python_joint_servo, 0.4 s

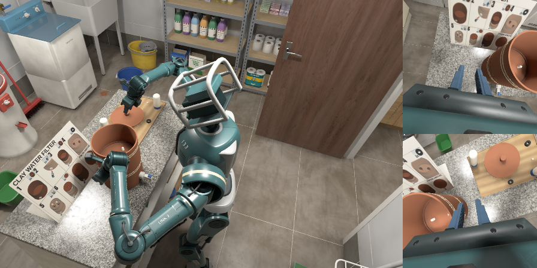R joints 100 64 -83 124 -101 97 82, 439 -281 1144, 38 -14 -91, -40 -91 -2, 26. L joints 94 51 -79 125 -108 80 55, 464 137 1152, 54 -20 -82, -35 -94 0, 26. Torso joints 471. Base. Camera 77 767 2116, -2 -68 -73, -100 -3 5
right.servo_j([1.740, 1.116, -1.447, 2.157, -1.768, 1.685, 1.424])
right.gripper.move(0.026)
left.servo_j([1.643, 0.893, -1.375, 2.186, -1.883, 1.391, 0.957])
left.gripper.move(0.026)
torso.move(0.471)
base.move(0.000, 0.000, 0.000)

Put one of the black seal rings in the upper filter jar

right.servo_j([1.740, 1.116, -1.446, 2.159, -1.768, 1.686, 1.426])
left.servo_j([1.645, 0.891, -1.375, 2.187, -1.883, 1.393, 0.959])
base.move(-0.006, -0.012, 0.021)
